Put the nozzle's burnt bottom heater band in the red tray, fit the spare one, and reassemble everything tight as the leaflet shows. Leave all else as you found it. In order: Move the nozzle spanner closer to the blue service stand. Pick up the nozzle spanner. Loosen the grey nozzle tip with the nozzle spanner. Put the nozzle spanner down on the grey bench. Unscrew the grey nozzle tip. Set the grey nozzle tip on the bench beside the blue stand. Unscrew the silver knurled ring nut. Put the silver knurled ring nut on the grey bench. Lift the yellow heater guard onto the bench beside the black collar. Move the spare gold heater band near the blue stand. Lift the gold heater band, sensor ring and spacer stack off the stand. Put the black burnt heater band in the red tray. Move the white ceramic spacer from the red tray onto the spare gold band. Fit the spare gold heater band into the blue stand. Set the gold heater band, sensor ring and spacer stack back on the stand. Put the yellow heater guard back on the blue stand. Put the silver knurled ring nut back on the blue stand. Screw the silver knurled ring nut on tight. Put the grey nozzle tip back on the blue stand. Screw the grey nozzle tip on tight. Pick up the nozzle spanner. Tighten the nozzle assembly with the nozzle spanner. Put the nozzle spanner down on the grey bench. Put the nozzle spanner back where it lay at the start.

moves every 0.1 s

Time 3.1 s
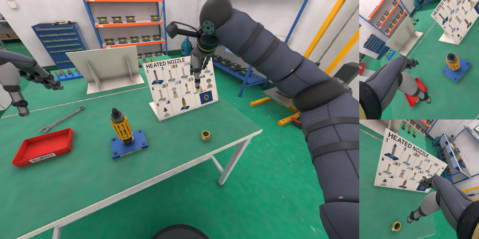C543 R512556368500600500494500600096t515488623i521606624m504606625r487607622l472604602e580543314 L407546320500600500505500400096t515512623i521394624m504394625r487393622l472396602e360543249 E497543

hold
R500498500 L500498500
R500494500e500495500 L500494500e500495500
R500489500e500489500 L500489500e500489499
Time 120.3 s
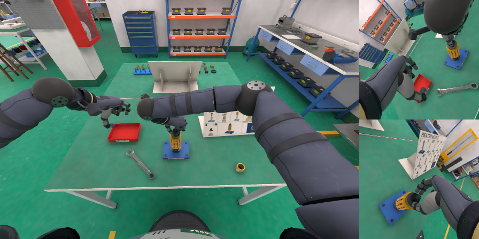C548 R491621341500600500587500549028t515526624i524568625m506568625r490540566l478540559e546555317 L437596334500600500450500413038t515490614i515417615m507456574r490460566l479461560e364570264 E500548

Rt500505500i500496500m500496500
Rt500505500i500495500m500496500
Rt500504500m500496500
Rt500504500i500495500m500496500
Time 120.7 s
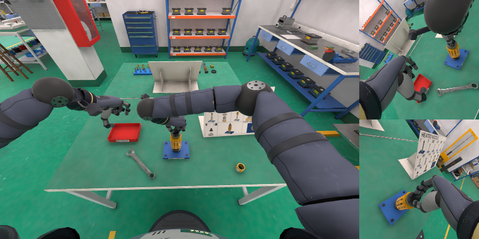C548 R492621341500600500587500549017t515531625i524562625m506562625r490540566l478540559e546555317 L437596334500600500450500413038t515490614i515417615m507456574r490460566l479461560e365570264 E500548

Rt500499500i500499500m500496500
Rt500506498i499498499m500499499
Rt501514496i498495498m500496498r500501498l501500498
Rt502521493i498491497m499493496r500500497
R500499500500486500500m499492497r500500497l501500497
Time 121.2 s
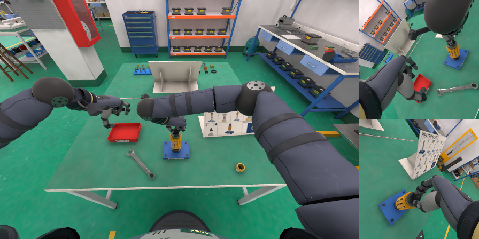C548 R492621341500600500587500550014t515533624i523561625m506561625r490540564l479540558e546555317 L437596334500600500450500413038t515490614i515417615m507456574r490460566l479461560e365570264 E500548

R501499500500464500500i499490497r500500497e522484501
R502499501500450500500m500491497r500500497l500500498
R502499501500445500500t500518493r500500497l500500498e541482498
R501499500500445500500t498519493i498493497r500500497l500500498
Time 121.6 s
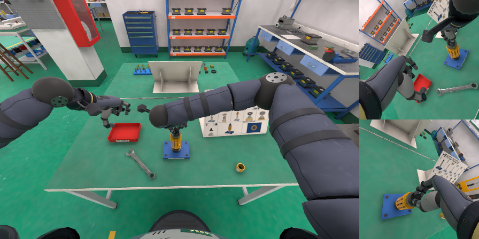C548 R491621342500600500540500592011t518534624i524559625m505560625r490540561l479540555e558549317 L437595334500600500450500413038t515490614i515417615m507456574r490460566l479461560e365570265 E500548

R501499500500445501500e547486492
R501499501500444501500t497518493r500501497l500501498
R501499500500444500500e543491488
R501499501500449501500
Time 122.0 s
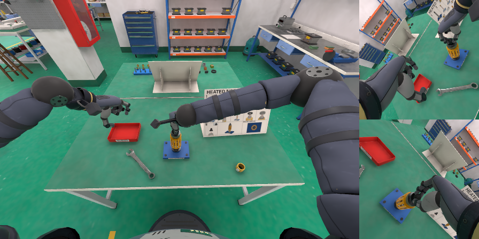C548 R491621341501600500461500592011t518534624i523560625m505560625r490541557l479541553e577544313 L437595334500600500450500413038t515490614i515417615m507456574r490460566l479461560e365570265 E500548

R501499501500456501500t496518494r499501499l500501499e520487491
R501500500500461501500e507476493
R500500500500466501500
R500499501500472501500t495517494i499492498m500491496r500502499l500500499
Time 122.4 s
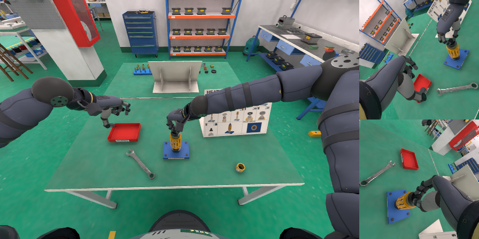C548 R492621341500600500416500555011t517535624i523560625m505561625r490541557l478542552e581536310 L437595334500600500451500413038t515490614i515417615m507456574r490460566l479461560e365570264 E500548

R500499502500476501500t495514495i499494499m501493497e505509500
R500499502500476500500t495512496i500495499e513531501
R500499502500475500500t496516494i499494498m500492496e514543501
R500500502500470500500t497518493e508554502
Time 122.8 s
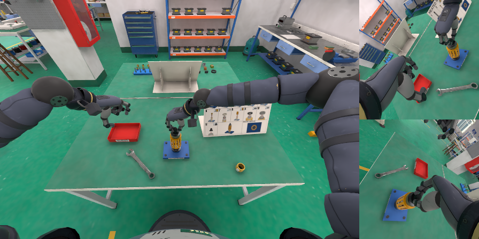C548 R491621341500600500402500522012t516534624i524559625m506561625r490543556l478541551e584545310 L437595334500600500450500413038t515490614i515417615m507456574r490460566l479461560e364570265 E500548

R500499501500464500500e498557502
R500499502500459501500
R500500502499452500500t496518493m500491496
R499499501500447500500
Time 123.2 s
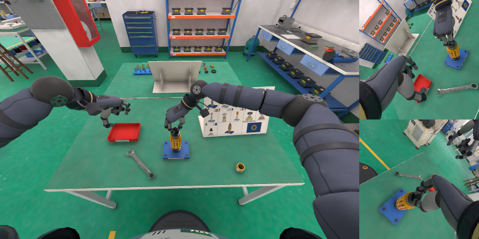C548 R492621341500600500407500463011t516534624i524559625m506561625r490543556l478541551e579563312 L437595334500600501451500413038t515490614i515417615m507456574r490460566l479461560e364570265 E500548

R499499501500445500500
R498499501500444500500e442500510
R498499500500444499500
R498499499500444499500
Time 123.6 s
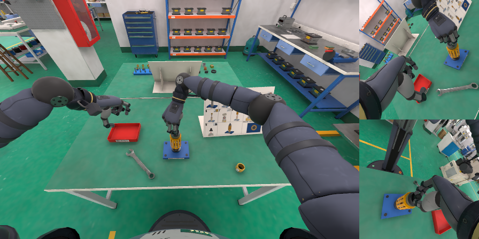C548 R492621342499600500453500412011t515534624i524559625m506561625r490543556l478541551e557565316 L437595334500600500451500413038t515490614i515417615m507456574r490460566l479461560e364570264 E500548

R498499499500444499500e445490499
R499499499500451499500
R499498499500471498500
R499497498
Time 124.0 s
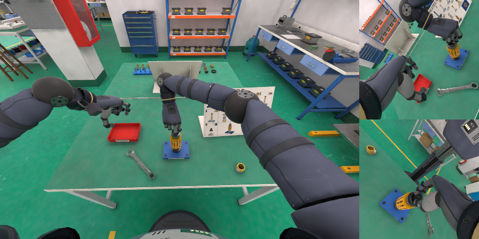C548 R492621342499600500526500403011t514534624i524559625m506562625r490543556l478541551e540562316 L437595334500600500450500413038t515490614i515417615m507456574r490460566l479461560e365570264 E500548

R499496498500498499500t499517494m499489495
R499495498
Rt500513496i500497499m500490496
R501499500t500511497i500498499
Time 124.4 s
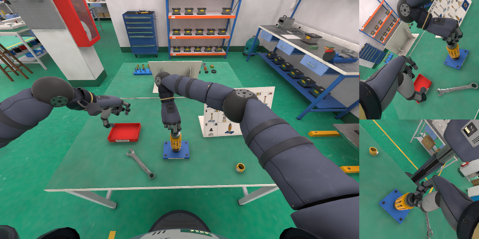C548 R491619341500600500528500404011t512534624i524558625m506563625r490543556l478541551e539561316 L437595334500600500450500413038t515490614i515417615m507456574r490460566l479461560e365570265 E500548

hold
Rt501511497
Rt501512496
hold
